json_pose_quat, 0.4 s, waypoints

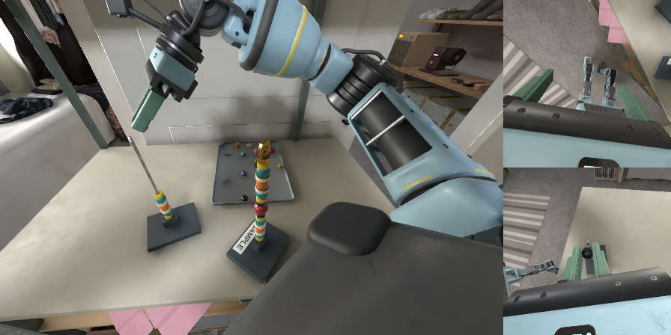R 532 -115 319, 18 66 -73, 96 -26 0, 19. L 318 180 287, 0 0 -100, 0 -100 0, 110. Base. Head -43 40. Camera 182 -58 462, 56 -52 -65, -68 -73 0
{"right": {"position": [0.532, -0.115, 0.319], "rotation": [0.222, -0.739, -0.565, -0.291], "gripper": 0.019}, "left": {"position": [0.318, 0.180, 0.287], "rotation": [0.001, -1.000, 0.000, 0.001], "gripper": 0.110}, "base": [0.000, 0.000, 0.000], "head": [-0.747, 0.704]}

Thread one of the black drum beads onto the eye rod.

{"right": {"position": [0.537, -0.095, 0.318], "rotation": [0.222, -0.738, -0.566, -0.293], "gripper": 0.013}, "left": {"position": [0.318, 0.181, 0.287]}, "head": [-0.744, 0.704]}
